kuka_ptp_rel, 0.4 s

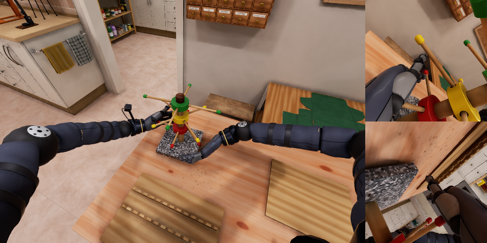R joints 63 55 -96 97 -23 39 -40, 493 -93 115, 55 83 -5, -72 44 -53, 0, tips 56 104 75, 21 106 124, 4 107 126, -13 107 121, -32 103 103. L joints 77 13 -130 52 -130 -50 -43, 601 -64 134, -41 -91 -3, -90 40 17, 0, tips 56 -104 75, 21 -105 125, 4 -106 126, -12 -107 122, -32 -102 104. Torso joints 669. Base. Head -10 47. Camera 129 -14 640, 67 -11 -73, -17 -99 0

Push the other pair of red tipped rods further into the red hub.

R: PTP_REL {A1 -0.06, A2 0.02, A3 0.04, A4 -0.06, A5 0.05, A6 0.08, A7 -0.08}
L: PTP_REL {A1 -1.31, A2 -0.20, A3 1.96, A4 -4.50, A5 -5.40, A6 -2.28, A7 4.42}
SET_base({forward -0.1, left 0.0, turn_left -0.05})
